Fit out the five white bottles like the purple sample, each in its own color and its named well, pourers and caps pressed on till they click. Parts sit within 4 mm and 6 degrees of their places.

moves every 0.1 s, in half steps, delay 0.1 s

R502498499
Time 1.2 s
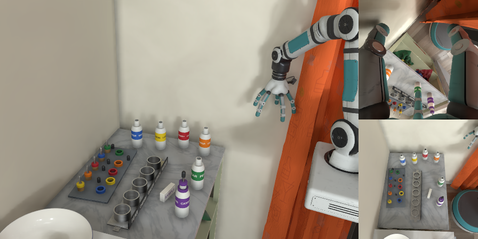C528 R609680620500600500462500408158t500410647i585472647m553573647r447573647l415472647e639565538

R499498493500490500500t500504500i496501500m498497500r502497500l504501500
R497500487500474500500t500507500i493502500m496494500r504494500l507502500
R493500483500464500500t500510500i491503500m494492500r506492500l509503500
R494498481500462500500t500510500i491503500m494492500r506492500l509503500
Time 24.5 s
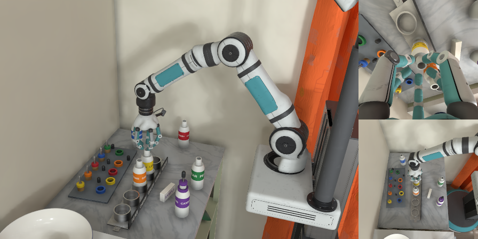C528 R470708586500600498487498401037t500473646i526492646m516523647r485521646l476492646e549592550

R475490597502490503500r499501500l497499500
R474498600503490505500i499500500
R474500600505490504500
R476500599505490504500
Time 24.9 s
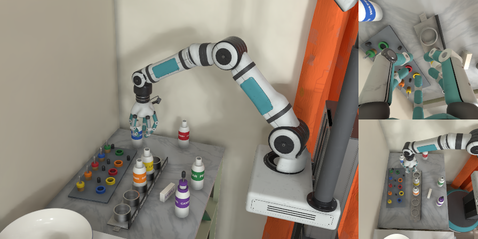C528 R464704607499600500494500400045t500470647i530490646m518525647r482525647l471491647e545599559

R474500600506490505500
R474500600506492505500
R475500597505492504500
R478502591505492504500
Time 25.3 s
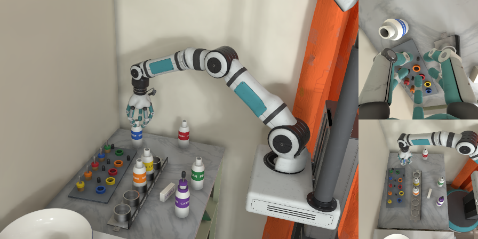C528 R458704629496600503501504400045t500470647i529490646m518525647r482525647l471490647e540611570

R479502582505492504500
R484506565502494503500
R491514543
R495510521
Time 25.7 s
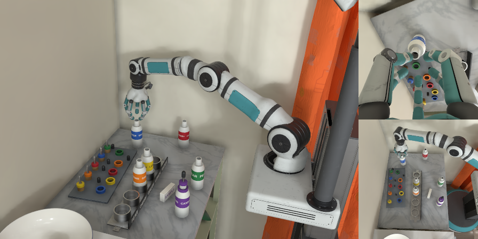C528 R453706647494600505507505400045t500469647i529490646m518525647r482525647l471490647e535630579

R499502506
hold
hold
hold
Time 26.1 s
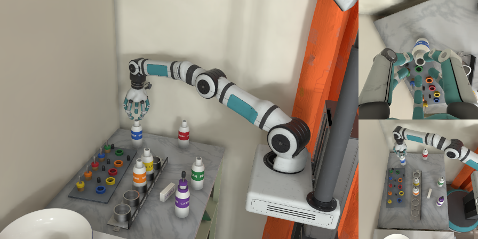C528 R452707650493600505507506400045t500469647i529490646m518525647r482525647l471490647e534635581

hold
hold
R502498496
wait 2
R503512498t500501500m499499500r500499500l501500500
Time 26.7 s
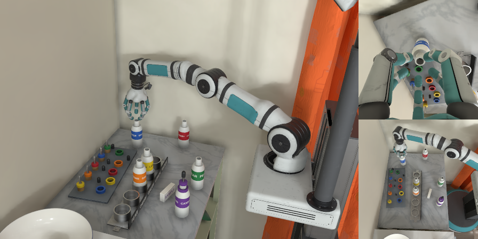C528 R452707650493600505507506400045t500469647i529490646m518525647r482525647l471490647e535635581

R505528497t500504500i497501500m497496500r502496500l504501500
R504538495t500505500i496502500r503496500l505502500
R502534496t500505500m497496500r503496500l505502500
R503526498t500505500i496502500m497496500r503496500l505502500
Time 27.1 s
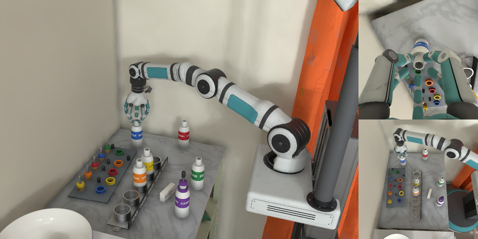C528 R453713650493600505507506400038t500473647i527491646m516522647r484522647l474491647e534636581

R503516498t500505500i496501500m497496500r503496500l505502500
Rt500505500i496501500m497496500r503496500l505502500
R502498499t500505500i496501500m497495500r503496500l505502500
Rt500505500i496501500m497495500r503496500l505501500
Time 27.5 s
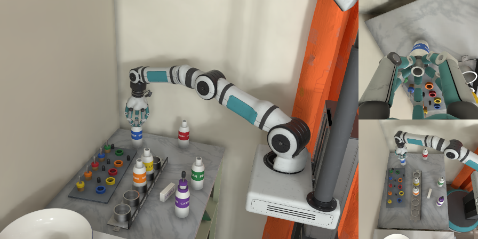C528 R453717650493600505507506400027t500479647i523493646m513518647r487518647l479493647e534637581

Rt500505500i496501500m496495500r504495500l506501500
Rt500500499i495501500m499499499r504495499l506502499
Rt500500499i495502500r501499499l501500499
Rt500506497i496502498m495494496r504495497l506502497
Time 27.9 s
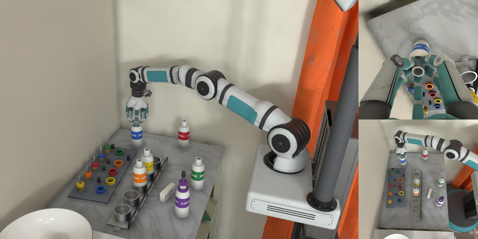C528 R453717650493600505507506400021t500481648i519494647m512516648r490514648l483494648e534637582

Rt500512495i490504493m491488493r507490493l512504493
R503494498t500516493i484506489m487483489r512484489l519506489
R503476498t500515492i483506489m488482488r512483488l520506488
R504452495
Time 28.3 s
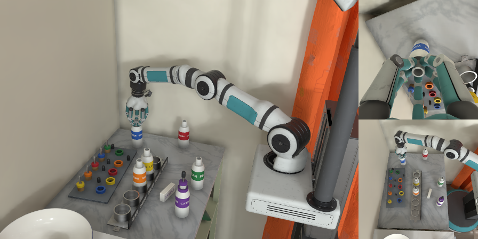C528 R453717650493600505507506400018t500483647i518494646m510515647r490514647l484495647e534637581

R510432483
R519428468i484505491
R527448447
R536476432
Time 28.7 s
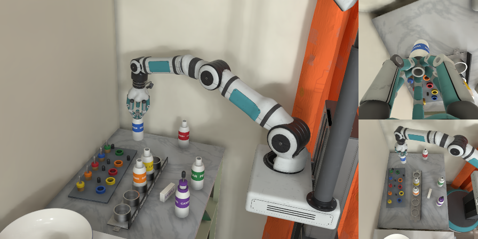C528 R455703645493600506507506400018t500483647i517494646m510515647r490514647l484496647e537626578

R540490421499500498500
R546494415
R548496411498500497500
R548496408
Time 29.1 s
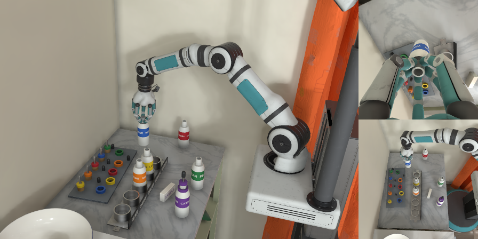C528 R464702627494600505507506400018t500483647i518494646m510515647r490514647l484496647e544605568

R548498411
R547498414i484506491m489482489l519504489
R540502428498500497500
R528508452
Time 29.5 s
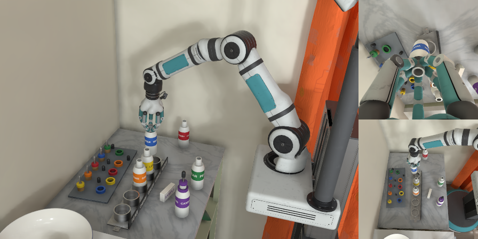C528 R474702608494600505507505400018t500483647i518494646m511515647r490514647l484495647e552592557

R516510474
hold
R502498499498500501500
hold
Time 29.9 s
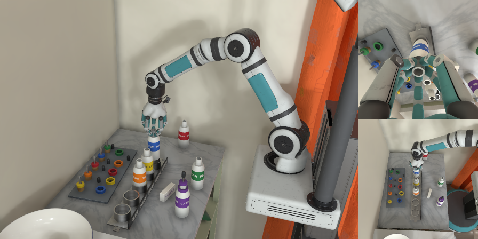C528 R477703603496600504507504400018t500483647i518494646m511515647r490513647l484495647e555589554

hold
R504504502
R507512503498500501500
R506514501
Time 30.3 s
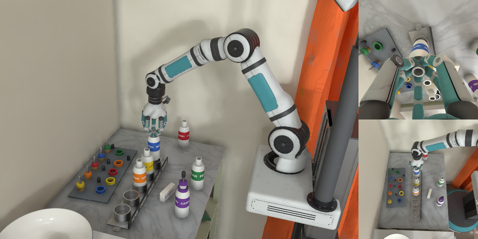C528 R477704603495600504507504400018t500483647i518494646m511515647r490513647l484495647e554590555

R503512501
R502514499
R502516499i484507490l519503488
R503522501
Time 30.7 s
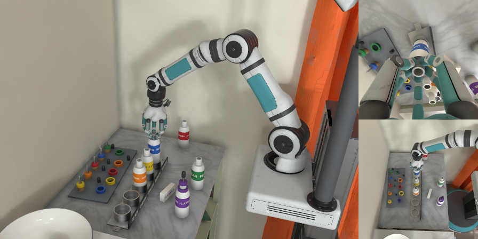C528 R477708604495600503507503400018t500483647i518494646m511515647r490513647l484495647e554591556

R503526501
R503526501
R502522499501500502500
R502516499
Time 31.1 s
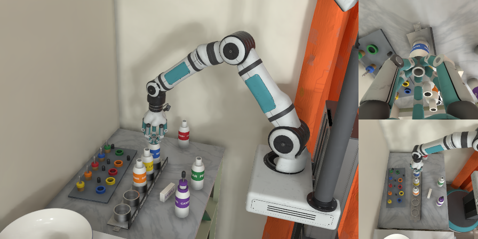C528 R477714604495600503507503400018t500483647i518494646m511515647r490513647l485495646e551593557

R502510499
hold
R503500501
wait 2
Rt500511495i487505493m491486492r508487492l514503493
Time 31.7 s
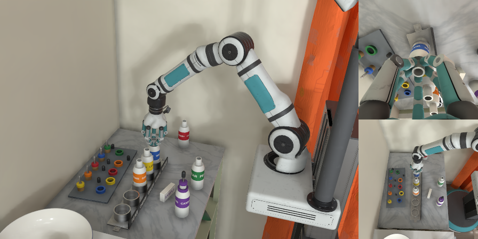C528 R477716604494600503507504400019t500482647i518494646m511515647r490513647l484495647e551593557

R502498499t500504499i496502498m497495498r503495498l505501498
Rt500499500i501500500m501500500r500501500l499500500
R503498501m500501500
R504498499t500500499m501501499r500501499l500500499
R503492501t500499499i501500499l500500499
R503470501t500497499i503499499m502502499r498502499l498499499
R506452505500502500500t500493500i507498500m504505500r495506500l493497500
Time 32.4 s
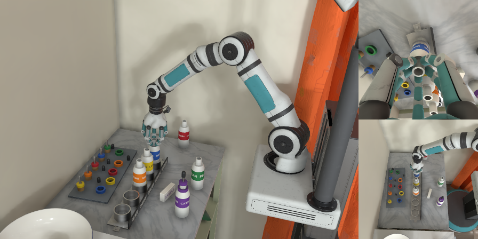C528 R477715604494600503507504400023t500481647i520494646m512517647r489515647l482494647e551593557

R520458525500514500500t500491500i510497501m505507500r494508500l490497500
R536476548500526500500t500492500i509497501m505507500r494508500l490497500
R544488560499534498500l494498500
R544492560499536498500i501499500
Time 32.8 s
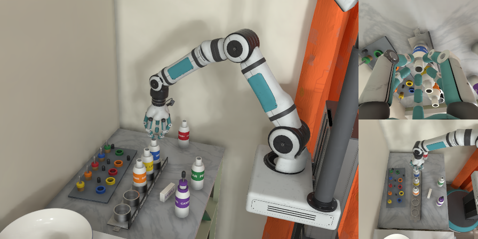C528 R481707609495600504497504400039t500472647i528491647m516522647r484522647l474492646e555590557

R543494558500536500500i499500500
R543496558500536500500
R543496558499538498500
R543496558501538497500
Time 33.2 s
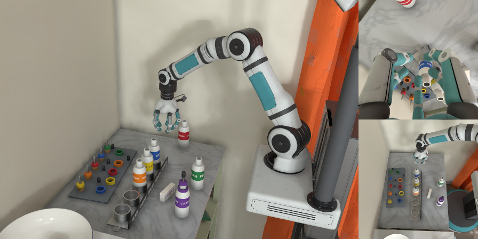C528 R490706622496600504469503405045t500470647i529490647m518525647r482525646l471491646e558591562

R541494556502536499500
R541494556500536500500
R543494558499536498500
R544498557501536497500
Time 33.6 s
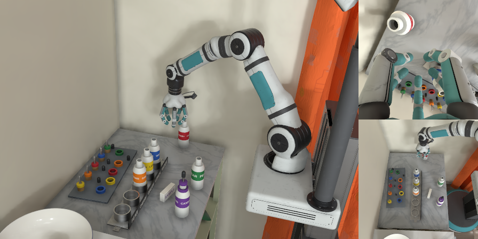C528 R499705635498600505444503417045t500470647i529490647m518525647r482525646l471491646e561592568

R541498556502536499500
R540498555500534500500
R533506545500522500500
R523512530
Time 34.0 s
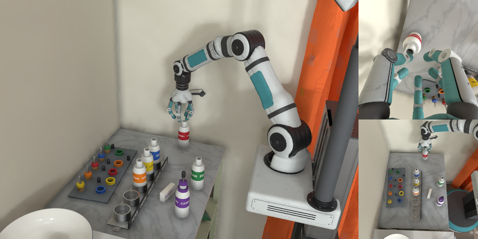C528 R508705648501600504424503436045t500470647i529490647m518525647r482525646l471491646e563595574

R514508513
hold
R502496499
hold
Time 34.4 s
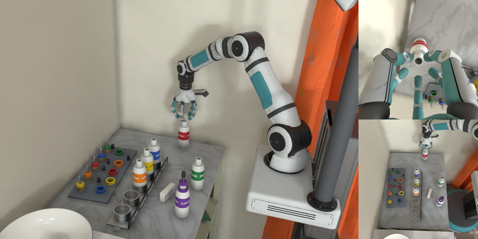C528 R511707652501600504421503438045t500470647i529490647m518525647r482525646l471491646e564597576

R502500499t500502500i499501500m499498500r501499500l501500500
R502514499t500505500i495502500m497495500r503496500l504501500
R502530499t500505500
R500536500t500505500i495501500m496495500r503496500l504502500
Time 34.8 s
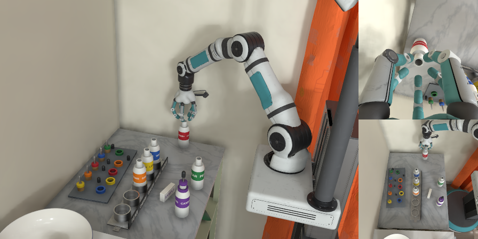C528 R511710652501600504422503438039t500473647i527491647m517522647r483523647l473491646e563597577

R502534499t500505500i495502500m496495500r503496500l504502500
R502524499t500505500i495502500m496495500r503496500l504502500
R502516496t500505500i495502500m496495499r503496500l505501500
Rt500505500i495502500m496495499r503496500l505501500
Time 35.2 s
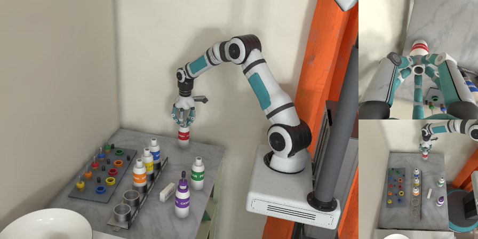C528 R511716653501600504422503438027t500479647i521493647m512517647r487518647l478493647e562600579

R502500499t500505500i495501500m496495500r503496500l505501500
Rt500500499i494502500m500499500r503496500l505502500
Rt500499499i499500499r503496500l505502500
Rt500506497i494502496m496494496r503496497l505502497
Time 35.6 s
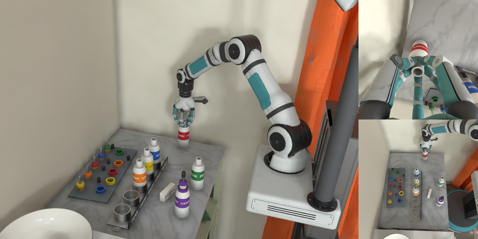C528 R511717653501600504422503438021t500481647i518494648m511515648r489515647l482494647e561601579

Rt500512495i487504492m491488492r506491493l511503493
Rt500514494i482506490m488484490r509488491l514505491
Rt500510495i486505492m491487492r507490493l512504493
R501494497i487504493
R501474497m492486492
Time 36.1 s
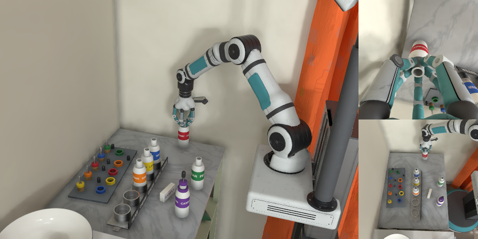C528 R511717653501600504422503438019t500483647i517495646m509515647r490514646l483494646e561601579

R502450496
R499430484
R494422463t500511495i486505493r508489493l513504493
R486434434t500512494i485506491m491484490r509488491l514504491
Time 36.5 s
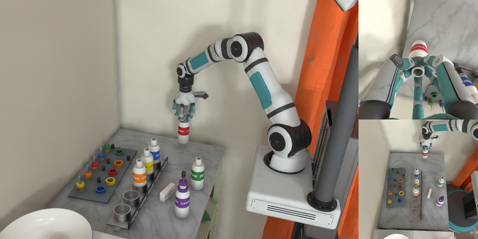C528 R511708651501600505422503438019t500483647i517494646m509515647r490514646l483494646e563596576

R481452413t500513494i483506490m490482489r510486491l516505491
R477464404t500514493i482506489m489482488r510486490l517505490
R478470401
R478472401m490482488
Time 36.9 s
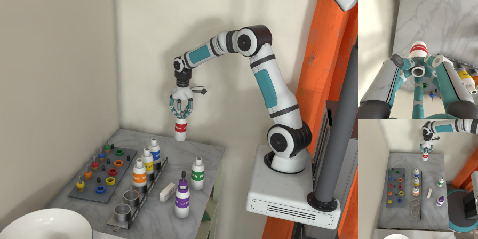C528 R507697634501600505422504438018t500483647i517495647m509515647r490514646l483494646e566587564

R478470401497500499500
R478470401
R476472402
R473472404
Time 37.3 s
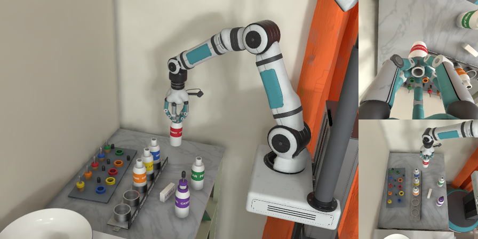C528 R501691613501600505422504438018t500483647i517494647m510515647r490514646l483494646e570581551

R470470407
R464470409
R459472409
R454472413
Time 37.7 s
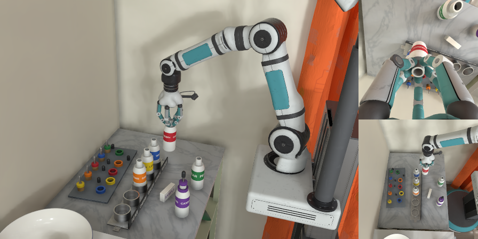C528 R494685592501600505422504438018t500483647i517494647m510515647r490514646l483494646e572578542

R449470416
R446470418
R444470419i482507489
R444470419497500502500
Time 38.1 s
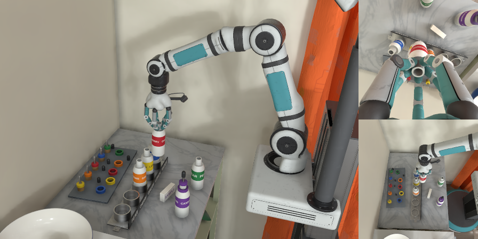C528 R483679573501600505422504438018t500483647i517494647m510515647r490514646l483494646e570577537

R445472421
R444474422
R441480422
R446508425
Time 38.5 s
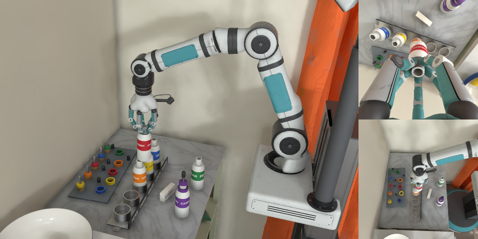C528 R470673555501600504421503438018t500483647i517495647m510515647r490514646l483494646e565579533

R455538434
R472570459
R489590484
R501596497
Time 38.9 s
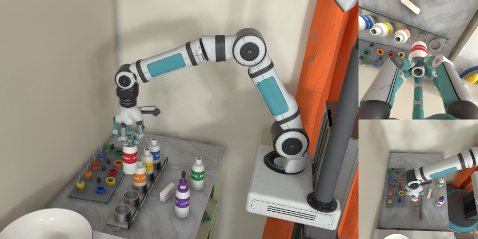C528 R459681541501600504421503438018t500483647i517495647m510515647r490514646l483494646e555584530

R503590501i482508489m491481489l516505491
R503572501
R503548501
R504522502
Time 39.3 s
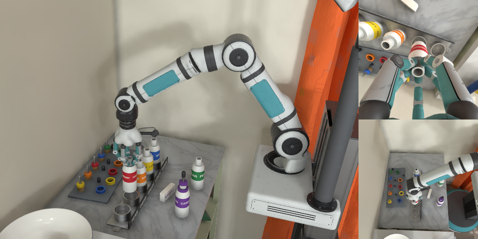C528 R459700540501600503421503438018t500483647i517495647m510514647r490514646l483494646e548589531

hold
hold
hold
hold
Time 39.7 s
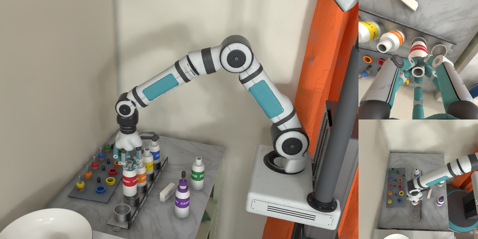C528 R459704540501600503421502438018t500483647i517495647m510514647r490514646l483494646e547590531

hold
R502498503
R503498505
Rm491481488r510486491
hold
R501496502
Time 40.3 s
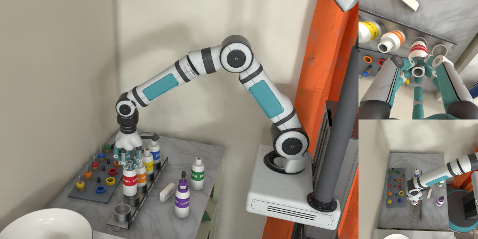C528 R459704540501600503421502438018t500483647i517495647m510514647r490514646l483494646e547590531

hold
R504502502499500498500
R506508501498500497500
R504512502498500497500
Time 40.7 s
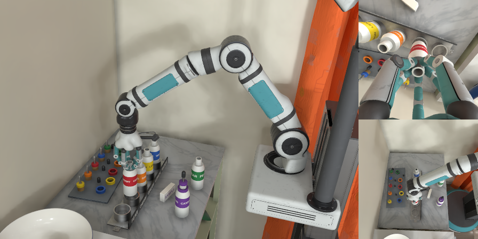C528 R459704540502600503422503438018t500483647i517495647m510514647r490514646l483494646e546590531

R504512502
R504512502
R503514501
R503518501
